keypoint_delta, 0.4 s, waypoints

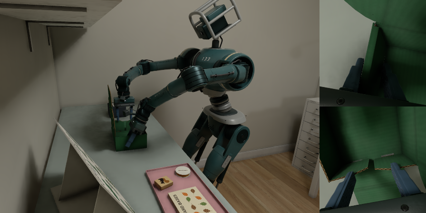R -193 449 1180, 0 100 -2, -95 -1 -30, 63. L -149 497 969, -47 86 -21, -28 8 96, 32. Base. Camera 532, 0 30 95, 100 -2 0

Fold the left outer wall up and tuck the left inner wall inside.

R499515500508498505500502502 L501506495502496469495491495 B500500500
